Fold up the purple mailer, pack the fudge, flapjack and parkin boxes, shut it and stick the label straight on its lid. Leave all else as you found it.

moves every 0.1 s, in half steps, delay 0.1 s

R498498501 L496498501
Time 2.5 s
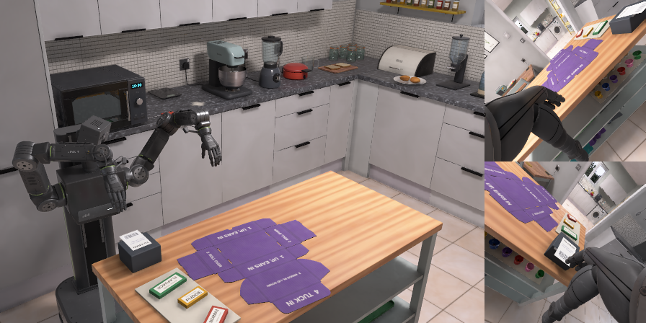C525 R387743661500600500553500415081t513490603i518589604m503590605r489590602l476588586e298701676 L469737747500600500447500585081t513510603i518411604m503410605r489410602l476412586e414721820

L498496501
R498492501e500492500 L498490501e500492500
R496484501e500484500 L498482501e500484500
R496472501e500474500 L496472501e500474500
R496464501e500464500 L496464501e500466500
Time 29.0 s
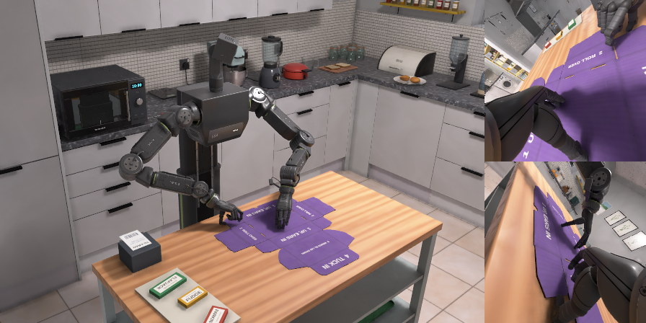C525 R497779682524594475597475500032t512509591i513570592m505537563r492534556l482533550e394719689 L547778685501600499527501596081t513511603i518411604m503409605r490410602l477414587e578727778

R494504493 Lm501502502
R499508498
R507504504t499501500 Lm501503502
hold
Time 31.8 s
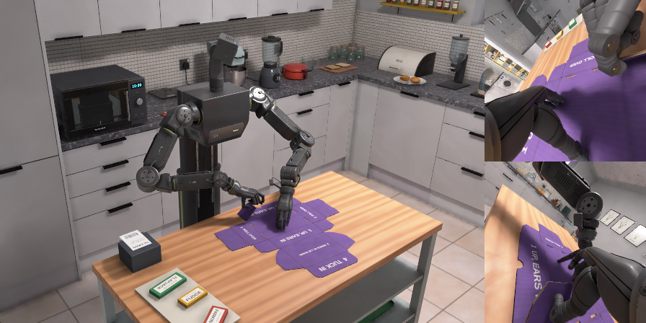C525 R518765697532595497594467494032t513509591i513570592m505537563r492534556l482533550e407726685 L548778685501600499527501596081t513511603i518411604m503408605r490410602l477413586e578727778

R470472413486500515500
R500502396484500509500
R522520385487500504500 Lm503516503
R533530379488500502500
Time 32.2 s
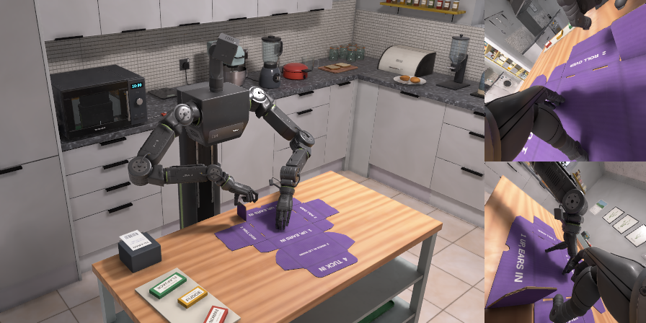C525 R513761683526596489596474496032t513509591i513570592m505537563r492534556l482533550e406718681 L548778685501600499527501596081t513511603i518411604m503409605r490410602l477413586e578727778

R538534378488500502500
R538536378488502502500 Lm503516503
R540536375487502500500
R540536375487502500500 Lm503517503
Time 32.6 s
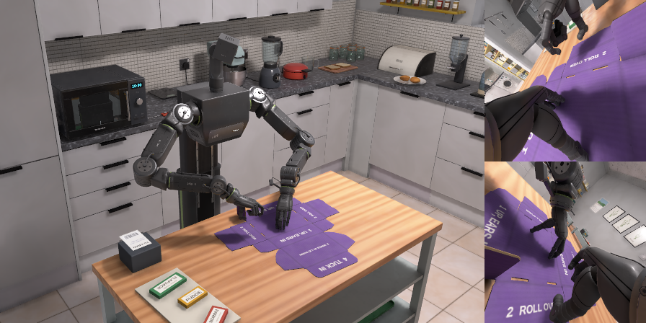C525 R519766663525595484597475498032t513509591i513570592m505537563r492534556l482533550e414718677 L548778685501600499527501596081t513511603i518411604m503409605r490410602l477413586e578727778

R540536375487500500500e573490472
R540536377488500502500
R537532387488500502500
R525520424
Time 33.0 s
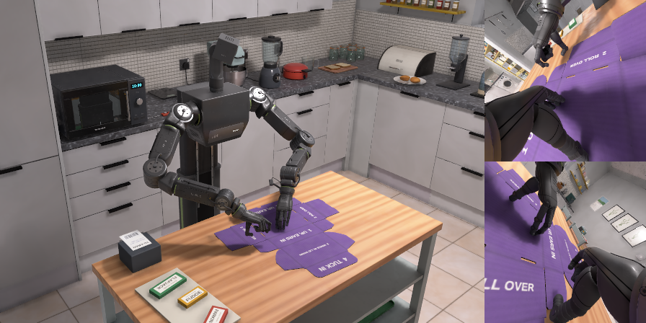C525 R525772645525595479597475499032t513509591i513570592m505537563r492534556l482533550e423717673 L548778685501600498527501596081t513511603i518411604m503409605r490410602l477413586e578727778

R513510461494502500500
Lm503517503
hold
hold
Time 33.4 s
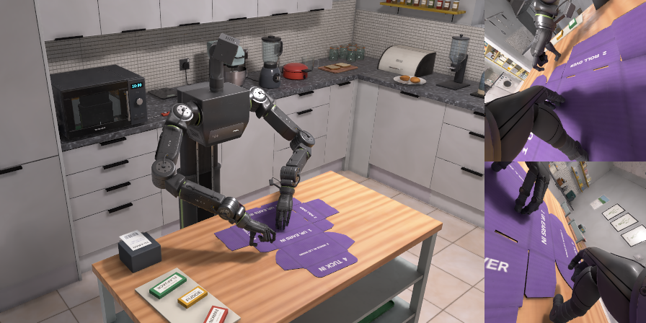C525 R528774635524594475597475500032t513509591i513570592m505537563r492534556l482533550e430716672 L548778685501600498527501596081t513511603i518411604m504410605r490410602l477413586e578727778

hold
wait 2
R502502501
hold
hold
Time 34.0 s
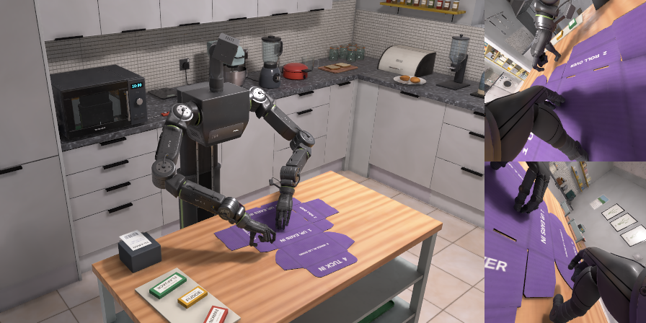C525 R528774635524594475597475499032t513509591i513570592m505537563r492534556l482533550e430717672 L548778685501600498527501596081t513511603i518411604m504410605r490410602l477413586e578727778

hold
R499506502500502500500
R495514504500504500500 Lm502516502
R493520504500506500500
R493522504500508500500
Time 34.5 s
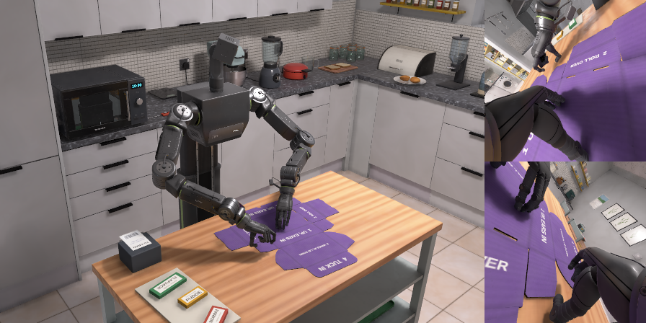C525 R528775635524594474597475499032t513509591i513570592m505537563r492534556l482533550e430717672 L548778685501600498527501596081t513511603i518411604m504410605r490410602l477413586e578727778

R493524504500508500500 Lm501516502
R495522504500508500500
R505514509
R514504512 Lm501515503
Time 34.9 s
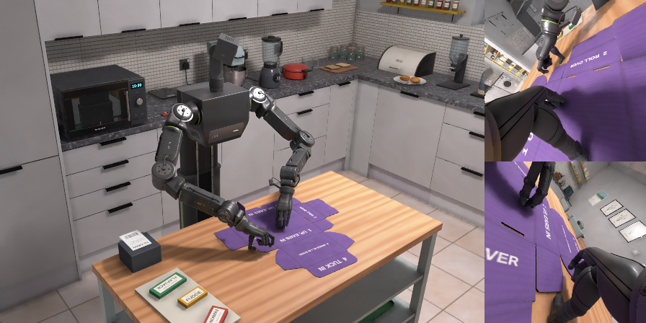C525 R527779635523594474597475494032t513509591i513570592m505537563r492534556l482533550e429719674 L547778685501600498527501596081t513511603i518411604m504411605r490410602l477413586e578727778

R516498512
R511494507
R498498501 Lm502514503
R493504498t501501500
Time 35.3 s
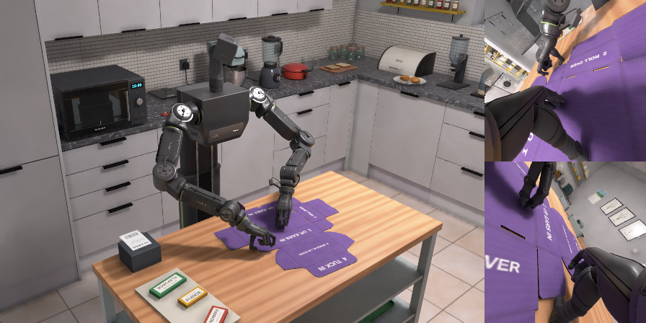C525 R528779637522594473597475493033t512508591i513570592m505537563r492534556l482533550e430721674 L547777685501600498527501596081t513511603i518411604m504412605r490410602l477413586e578727778

R498506501 Lm501513502
R507504504
R511502507 Lm501513502
R508498506
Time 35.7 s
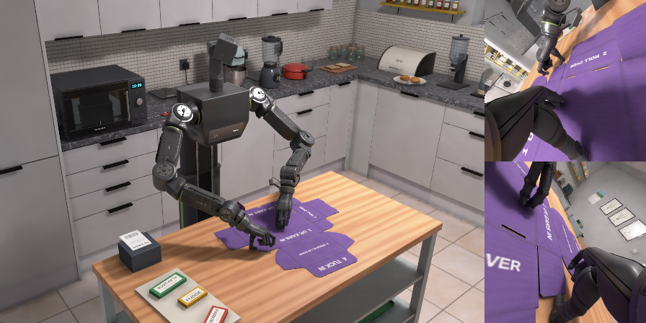C525 R528779637523594473597475493032t512509591i513570592m505537563r492534556l482533550e430721674 L547777685501600498527501596081t513511603i518411604m504411605r490410602l477413586e578727778

R508486506
R511472507 Lm501512503
R516454512 Lm501511503
R524442516t502501499 Lm501510503
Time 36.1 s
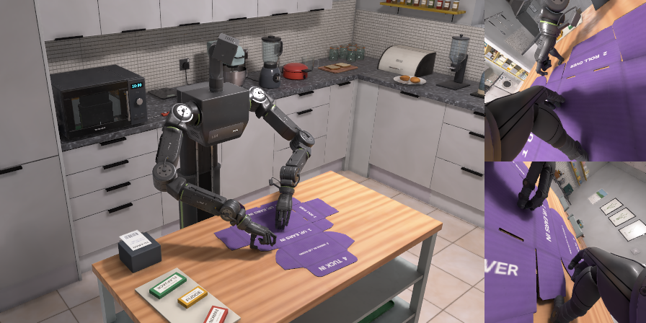C525 R529778637523594473597475493033t511508591i513570592m505537563r492534556l482533550e430721674 L547777685501600499527501596081t513511603i518411604m504413605r490410602l477413586e578727778

R536436523 Lm501509503
R547436530502500499500t503502499 Lm501507502
R556444541508500498500t504502499
R563460550515500493500 Lm502505502
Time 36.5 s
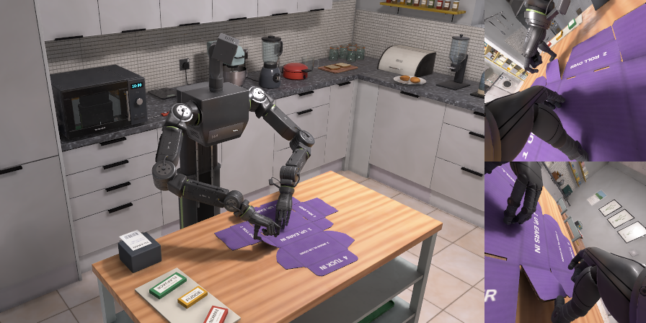C525 R534767641523594474597475493032t511509591i513570592m505537563r492534556l482533550e432719673 L547777685501600499527501596081t513511603i518411604m503415606r490410602l477413586e578727778

R573482555522498489500t505501499e548506500 Lm502504502
R577504554527498486500t505499500 Lm502503502
R575520546528500483500 Lm501502503
R567540541528500483500
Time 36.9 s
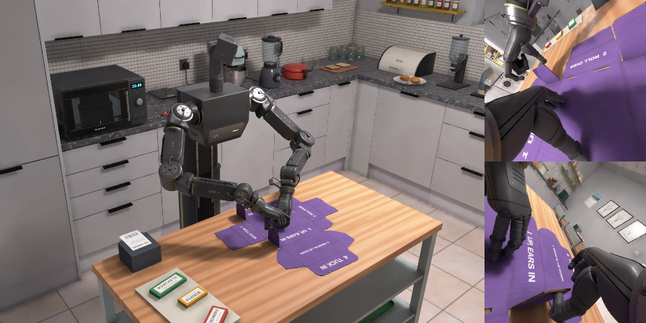C525 R546764650528595485595470491030t515511591i513570592m505537563r492534556l482533550e440721674 L548777685501600499527501596081t513511603i518411604m504414605r490410602l477413586e578727778

R559556528519500488500t500499500 Lm500501503
R548564515
R531556505t499499500 Lm501500502
R515540500 Lm501500501
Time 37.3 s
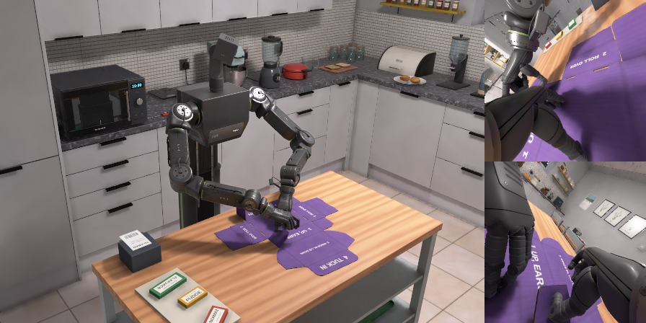C525 R554771654534594495593466488031t515510591i513570592m505537563r492534556l482533550e447724676 L548777685501600498527501596081t513511603i518411604m504413606r490410602l477413586e578727778

R504522499t498499500 Lm500499501
R497504497 Lm500499501
R481464493 Lm500498501
R461426487501500502500
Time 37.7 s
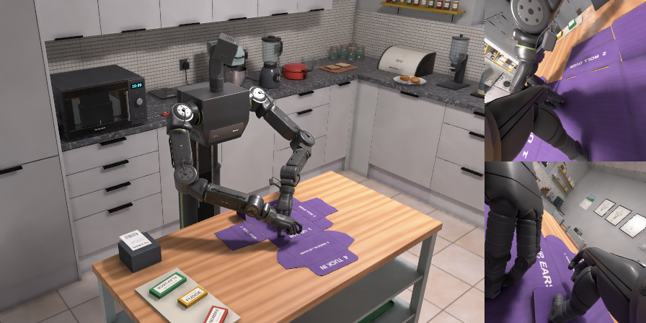C525 R556776655534594495593466488032t514509591i513570592m505537563r492534556l482533550e450726678 L548777685501600498527501596081t513511603i518411604m504413606r490410602l477413586e578727778

R438404473498500509500t499499500 Lm500497501
R419406462494500514500
R401436457486502517500t500501500
R387470463480506517500t500501500 Lm500496501
